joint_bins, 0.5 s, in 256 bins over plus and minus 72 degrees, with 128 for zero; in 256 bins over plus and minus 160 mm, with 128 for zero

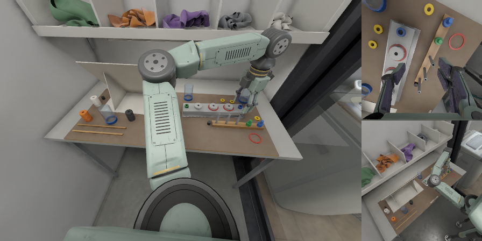R joints -22 112 83 93 67 95 -5, 679 -240 936, 0 0 -100, -93 -37 0, 70. Torso joints 577. Base. Head 5 49. Camera 234 7 1304, 66 5 -75, 8 -100 0

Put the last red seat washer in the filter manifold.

142 125 131 143 132 121 68 149 128 128 128 128 128 128
